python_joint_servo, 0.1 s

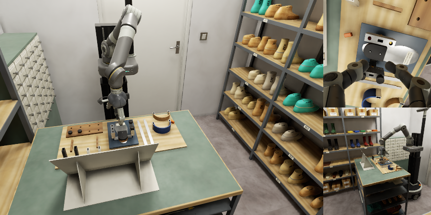R joints -29 44 -42 97 19 62 125, 636 -20 163, 1 0 -100, -98 -18 0, 33, tips 0 -29 176, 30 125 157, 0 27 178, -30 125 157. Torso joints 863. Base. Camera 1594 -71 858, -80 25 -55, 27 96 4
arm.servo_j([-0.499, 0.767, -0.739, 1.690, 0.329, 1.087, 2.180])
arm.gripper.move(0.033)
arm.move_thumb(0.000, -0.029, 0.176)
arm.move_index(0.030, 0.125, 0.157)
arm.move_middle(0.000, 0.027, 0.178)
arm.move_ring(-0.030, 0.125, 0.157)
torso.move(0.863)
base.move(0.000, 0.000, 0.000)

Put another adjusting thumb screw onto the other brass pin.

arm.servo_j([-0.366, 0.710, -0.640, 1.747, 0.259, 1.011, 1.794])
arm.gripper.move(0.036)
arm.move_thumb(0.000, -0.030, 0.176)
arm.move_middle(0.000, 0.029, 0.178)
